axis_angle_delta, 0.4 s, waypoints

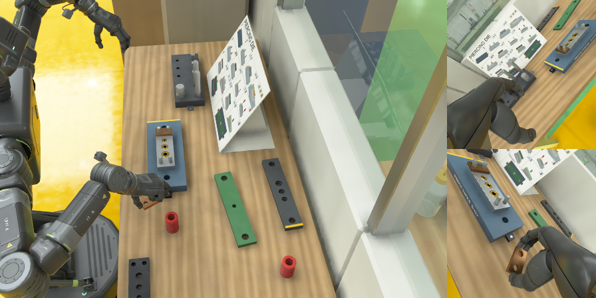R 399 -290 66, 0 0 -100, 93 36 0, 51, tips 15 13 124, 24 79 125, 6 79 125, -10 41 58, -21 40 53. L 372 272 222, 0 0 -100, -90 43 0, 68, tips 15 -5 124, 23 -88 125, 6 -89 125, -10 -40 66, -21 -39 59. Base. Camera 384 -1108 1163, 19 65 -74, 97 -26 1

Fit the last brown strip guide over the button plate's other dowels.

right position: 5.0 9.9 3.9; rotation: 0.00 0.01 -1.00 19.8; gripper: 3.6; thumb: 0.1 2.1 -0.3; index: -0.1 -1.1 -0.1; middle: -0.1 -1.1 -0.2; ring: -0.1 0.1 -0.1; little: 0.0 0.1 -0.1
left position: 0.1 0.1 -0.1; rotation: -0.90 0.44 -0.01 0.1; gripper: 6.9; thumb: 0.0 0.0 0.0; index: 0.0 0.0 0.0; ring: 0.0 0.0 0.0; little: 0.0 0.0 -0.1
base: 0.0 0.0 0.0
